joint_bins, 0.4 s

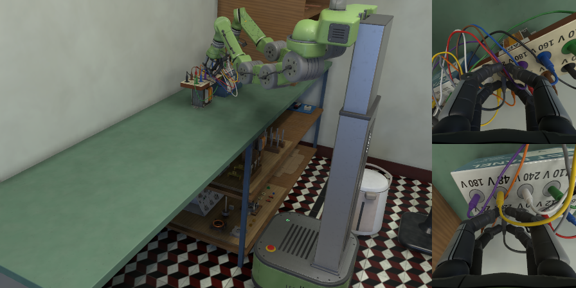R joints 23 53 30 38 136 132 25, 696 -436 176, 30 -4 -95, 8 100 -1, 3, tips 18 -10 146, 18 10 146, -18 10 147, -18 -10 147. L joints -33 62 5 59 124 140 39, 642 -157 171, 27 -13 -95, 49 87 2, 3, tips 18 10 146, 18 -9 147, -18 -10 146, -18 11 147. Torso joints 584. Base. Camera -290 1592 742, 41 -80 -44, -88 -47 3

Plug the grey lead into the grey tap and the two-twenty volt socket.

128 127 127 129 129 127 129 6 128 128 128 128 128 128 128 128 128 128 128 128 128 126 128 129 128 128 128 7 128 128 128 128 128 128 128 128 128 128 128 128 128 128 128 128
